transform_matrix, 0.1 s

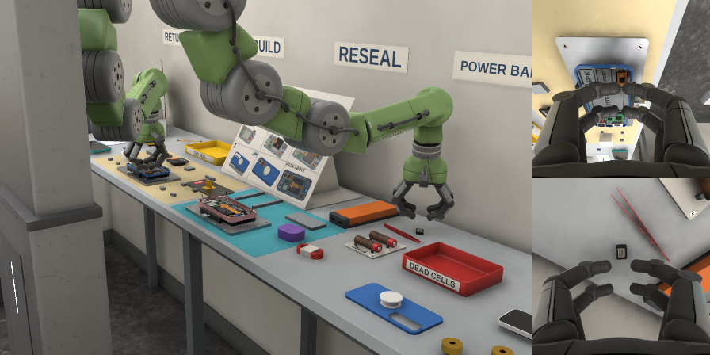R 646 -183 31, 11 9 -99, -64 77 0, 23, tips 18 -19 131, 18 20 131, -18 19 131, -18 -19 130. L 317 544 35, 0 24 -97, -100 3 0, 2, tips 18 9 131, 18 -9 130, -18 -10 131, -18 9 131. Base. Camera -359 -974 485, 56 78 -28, 81 -59 0
right matrix: -0.764 -0.636 0.110 0.646 -0.630 0.772 0.087 -0.183 -0.140 -0.002 -0.990 0.031; gripper: 0.023; thumb: 0.018 -0.019 0.131; index: 0.018 0.020 0.131; middle: -0.018 0.019 0.131; ring: -0.018 -0.019 0.130
left matrix: -0.026 -1.000 0.002 0.317 -0.969 0.025 0.245 0.544 -0.245 0.004 -0.970 0.035; gripper: 0.002; thumb: 0.018 0.009 0.131; index: 0.018 -0.009 0.130; middle: -0.018 -0.010 0.131; ring: -0.018 0.009 0.131
base: 0.000 0.000 0.000

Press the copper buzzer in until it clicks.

right matrix: -0.764 -0.636 0.110 0.646 -0.630 0.772 0.088 -0.183 -0.141 -0.002 -0.990 0.031; index: 0.018 0.019 0.131
left matrix: -0.026 -1.000 0.002 0.316 -0.969 0.025 0.246 0.544 -0.246 0.004 -0.969 0.033; gripper: 0.000; thumb: 0.018 0.005 0.131; index: 0.018 -0.005 0.130; middle: -0.018 -0.005 0.131; ring: -0.018 0.005 0.130
